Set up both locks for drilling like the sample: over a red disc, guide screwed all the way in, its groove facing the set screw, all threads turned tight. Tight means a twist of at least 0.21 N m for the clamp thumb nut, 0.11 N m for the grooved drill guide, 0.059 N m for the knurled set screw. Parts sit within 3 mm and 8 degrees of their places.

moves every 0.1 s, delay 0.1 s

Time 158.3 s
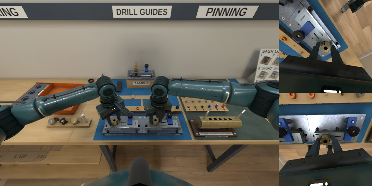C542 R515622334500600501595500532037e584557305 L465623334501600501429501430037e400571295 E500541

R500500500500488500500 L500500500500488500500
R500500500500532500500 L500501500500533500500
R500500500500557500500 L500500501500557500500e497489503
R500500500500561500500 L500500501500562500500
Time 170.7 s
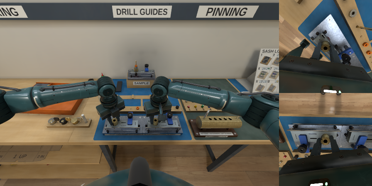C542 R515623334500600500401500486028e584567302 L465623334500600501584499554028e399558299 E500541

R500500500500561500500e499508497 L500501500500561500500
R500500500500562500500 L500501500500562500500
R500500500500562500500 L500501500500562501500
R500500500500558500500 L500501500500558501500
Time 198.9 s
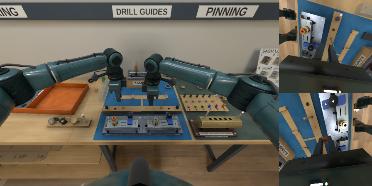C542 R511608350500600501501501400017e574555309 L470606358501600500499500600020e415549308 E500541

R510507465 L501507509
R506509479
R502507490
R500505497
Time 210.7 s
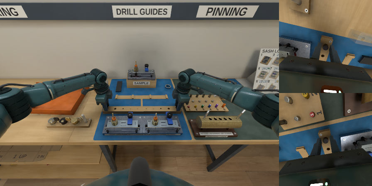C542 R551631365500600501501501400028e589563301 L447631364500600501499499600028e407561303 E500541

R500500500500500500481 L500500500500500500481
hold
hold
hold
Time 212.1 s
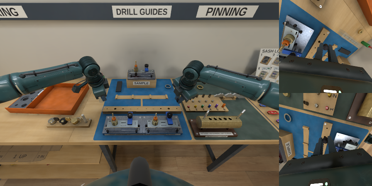C542 R547611359500596528550524417017e602555294 L449606359500596529458473587017e392550295 E500541

R479495473519466485500 L514481465522470484500
R480497474520467482500 L515488463522471482500
R480497474520469480500 L515492464522473480500
R480497475520470477500 L516496468522475477500
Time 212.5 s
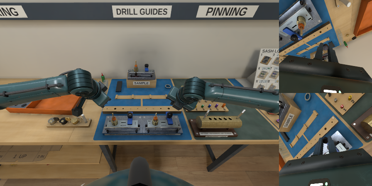C542 R538608348500584555588526460017e607554290 L455597345500581559421464549017e384552288 E500541

R480496475520472475500 L518501473522476475500
R480496475520474473500 L522508477523478473500
R480496475520476471500 L521515475523480472500
R480496475520478470500 L516521468523483470500e519552487
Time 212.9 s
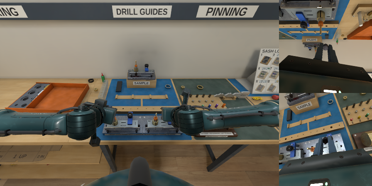C542 R530606337499564576600497503017e604555293 L462597333499558581401486509017e388566288 E500541

R480498474520481469500 L508525465523486469500e512548477
R480502473520483467500 L501528469524488468500e505542469
R482507475520486467500e451525518 L497530479523491469500e502533469
R484513480518490470500e468544500 L497532490520494472500e503524475
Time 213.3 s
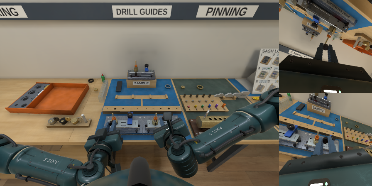C542 R522606326499540592583449523017e588559303 L466608320499529596405530490017e393587279 E500541

R488519482516492472500e490563479 L499534496517497475500e505523477
R491527486517494469500e498564469 L500533499514499481500e506522477
R494535489519495466500e494553469 L500529499510500486500
R496535494516496472500e493537475 L499517502505500492500
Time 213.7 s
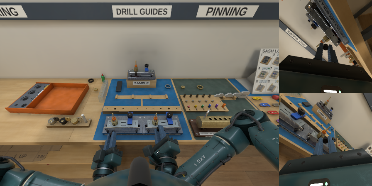C542 R516614318500516599550414514017e579581297 L466622317499504600422562497017e395597269 E500541

R498530497511498480500e498527478 L499507503
R500518501505499490500e502517484 L500501503
R500507503e504507491
R500501503500500500500e503502497
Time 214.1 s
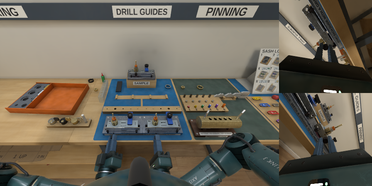C542 R515626317499499600521402499017e578594288 L465627317499499600426568500017e397599267 E500541

hold
hold
hold
R501499507499500500500e506500497 L499500506
R502499513e511500494 L498500513
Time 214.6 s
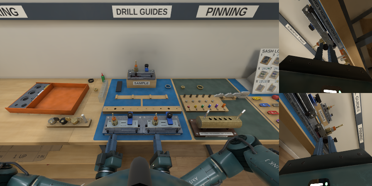C542 R515626318499499600521402499017e579595287 L466627317499499600426568500017e397599267 E500541

R502500513499500500500e511500494 L498500514
R500500510e507501495 L499500511499501500500
R500500509e505501496 L500500508
R500500508e505501496 L500500508
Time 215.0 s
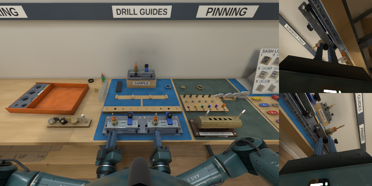C542 R516626322499500600521402500017e582595285 L465627322500500600426568500017e396598269 E500541

R500500508 L500500508
R500500507 L500500507
R500500505 L500500504
R500500502500500500500 L500500503
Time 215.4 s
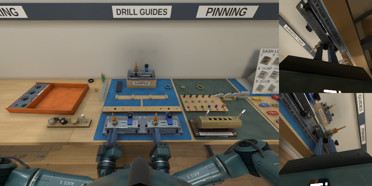C542 R516626326499500600521402500017e583595284 L465627325500500600426568500017e396597270 E500541

hold
hold
R500500502500500524500 L500500502501500524500
R500500502499500549500 L500500502501500549500e503496510
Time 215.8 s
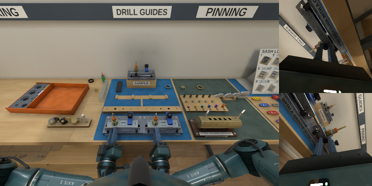C542 R516627326499500600523403500017e583595284 L465627325500500600425566500017e396597270 E500541

R500500502499500561500 L500500501501500561500
R500500502499500562500e506509485 L500500501500500561500e505493515
R500500501499500562500 L500500500500500561500
R500500501499501562500 L500500500501500562500e506492515
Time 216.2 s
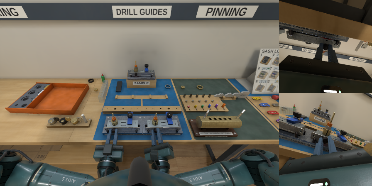C542 R516626326498500600588453502017e586599278 L465627325500500600401488500017e397595274 E500541

R500500501499500562500 L499500499501500562500e503496507
R500500501499500561500 L499500499501500561500
R500500501499500561500e503506487 L499499500500500561500e500500500
R500500501499500561500 L499499500500500561500
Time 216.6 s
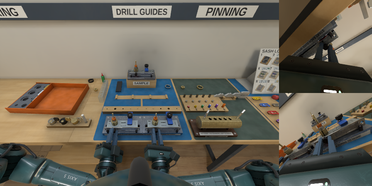C542 R515626326498500600592539502017e587603271 L465627325500500600447415500017e399593278 E500541

R500500501499500562500 L499499499501500562500e499501499
R500500501499500562500 L499499499501500562500e499502497
R500500501498500561500 L498499499501500561500
R500500501498500561500e500504489 L498498499501500561500e499500498
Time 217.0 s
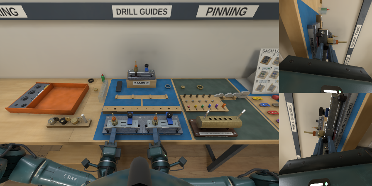C542 R516626326498499600528596501017e588605265 L465627325500501600533405501017e399593278 E500541

R500500501499501561500 L499498499502500560500
R500500501499501561500e499505490 L499498499502500560500e500501499
R500500501499500561500 L499498499502500561500
R500500501499500561500 L499498499502500561500e499501498
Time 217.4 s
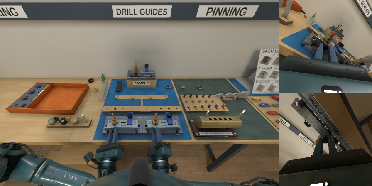C542 R516626326498500600444583499017e588608260 L465627325500501600593464500017e399592279 E500541

R500500501499500561500 L499497499501500561500e498501497
R500500501499500561500 L499497499501500561500e499501498
R500500501498500561500 L500498499501501561500e499501498
R500500501498500561500 L500498499502501560500
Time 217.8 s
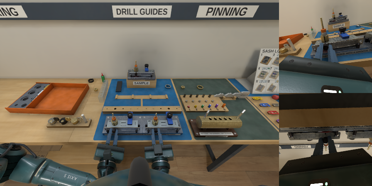C542 R516626326498499600400510498017e588609255 L465627325499501600587549500017e399593278 E500541

R500500501499500562500e498503492 L500498499501501561500e500499500
R500500501499501558500 L500498499501500557500
R500500501499501537500 L500498499501500537500
R500500501500500515500
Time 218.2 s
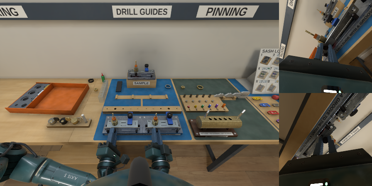C542 R516626326498500600426433499017e587611251 L465627325499500600523597500017e399592279 E500541

hold
hold
R500500500500500500500 L500500500500500500500
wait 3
R500500500500500475510 L500499500500500475510
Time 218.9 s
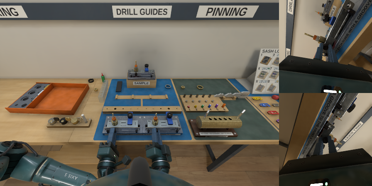C542 R516626326498500600430429499017e587611250 L465627325499500600517598500017e400592280 E500541

R500500501500500450500 L501499500500500450500
R500500501501500439500e502496512 L501499500500500439500e495508486
R500500501501500439500 L500500500500500439500
R501500501500500438500 L500500501501500439500
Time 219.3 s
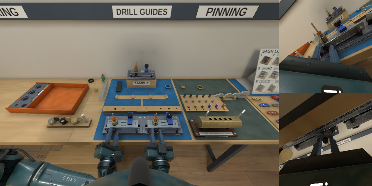C542 R516626326498500600401488498027e587611253 L465627325500500600575566500027e398594275 E500541

R500500500500500438500e502496511 L500501500500500439500e497507488
R500499500500500438500 L500500500500500438500
R500500500501500438500e501495513 L500500500500500438500
R500500500500500439500 L500500500500500439500
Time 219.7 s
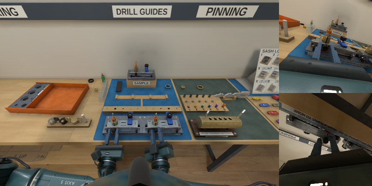C542 R516626326499500600428570499027e588609257 L465627326500500600599484500027e397597270 E500541

R500500500500499438500e501494513 L500500500500500438500e498505489
R500500500500499438500 L500500500500500438500
R500500500501499438500e500494514 L500500500500500438500
R500500500501500439500 L500500499500500439500e499504490
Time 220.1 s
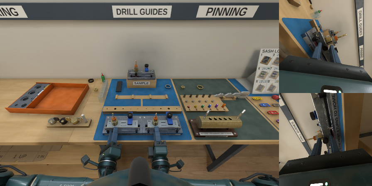C542 R516626326499500600509600500027e588607262 L465627326499500600550413500027e396600264 E500541

R499500500501500439500 L500500500500500439500
R500500500500500438500 L500500500500500438500
R500500500500500438500e499493515 L500500500500500438500e499504490
R500499500501499438500 L500500500500501439500
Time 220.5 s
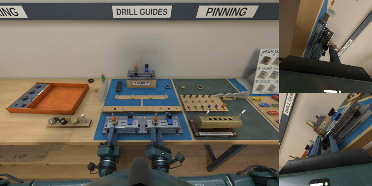C542 R516626326499500600583556500027e588605267 L465627325499500600465407499027e396602259 E500541

R500500501501499438500 L500500500500501438500
R500500500500500439500e497492515 L500500499500500439500e500504491
R500500500500500439500 L501499500500500439500
R500499500501500438500 L500500501500500438500
